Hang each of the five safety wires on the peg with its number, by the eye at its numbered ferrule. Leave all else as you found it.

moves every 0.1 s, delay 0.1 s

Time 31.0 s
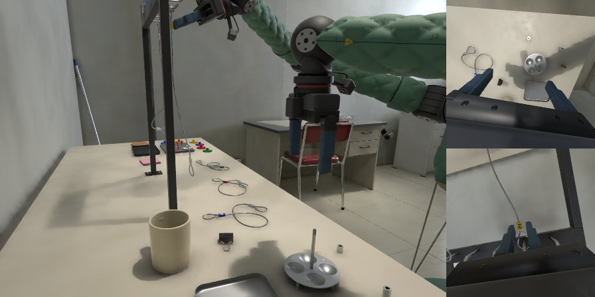C513 R465463455414539467536501407023e589475569 L540539381500600500519500402110e644498310

hold
hold
hold
R512502503499501500510
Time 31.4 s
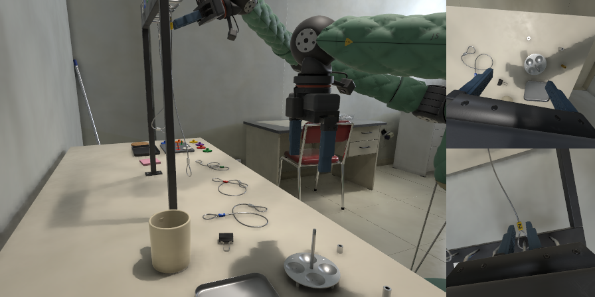C513 R465463455414539467536501407023e589475569 L540539381500600500519500402110e644498310

R523506505499501499500
R532516502500500496500e502506512
R534527495502500493500e500505505
R533539487503501489500e496507496
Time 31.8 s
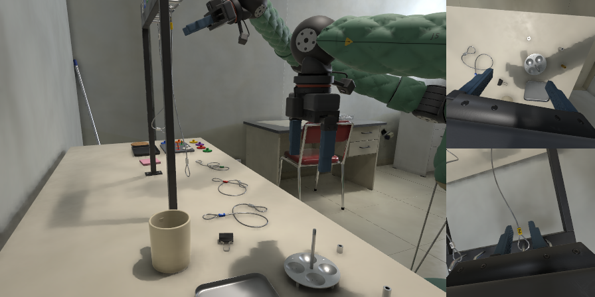C513 R477470455416544468535499406033e591476575 L540539381500600500519500402110e644498310

R528545481504501486500e491509486
R523549478504501484500e488510479
R520549477504501484500e487511475 L501499500
R517549478504501484500e486514472
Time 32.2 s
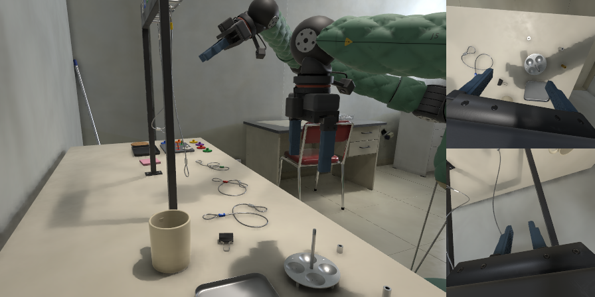C513 R487491446426562473533497406033e588478571 L540539381500600500519500402110e644498310

R515549478504502484500e486515470
R513550478504502485500e485517467
R511550479504501485500e485519466 L501498501
R509551481504501485500e485523466
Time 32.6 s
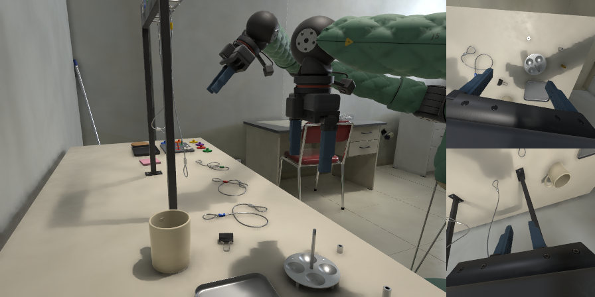C513 R492513437442579478530496405033e584483560 L540539381500600500519500402110e644498310

R508550482504502485500e486522464
R507552482504502485500
R506550484504502485500
R505552485505502485500e488529460
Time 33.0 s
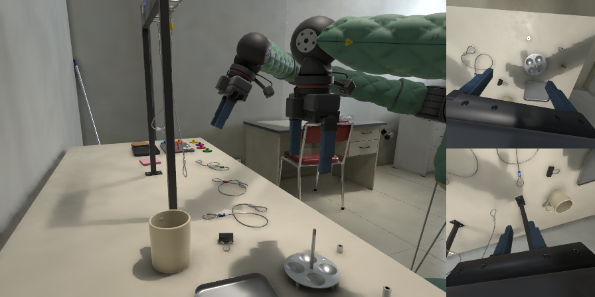C513 R494535429460591485526495404033e579492548 L540539381500600500519500402110e644498310

R503552487505502486500e490528460
R502552489505502486500e491531459
R501551491505502486500e493535460
R501550493505502485500e494536457
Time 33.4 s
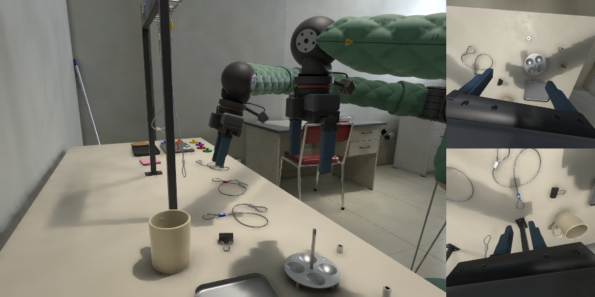C513 R495558423481598493522497403033e576502534 L540539381500600500519500402110e644498310

R500547495505502486500e496534456
R500538497504502488500
R501526499503502491500
R501513501
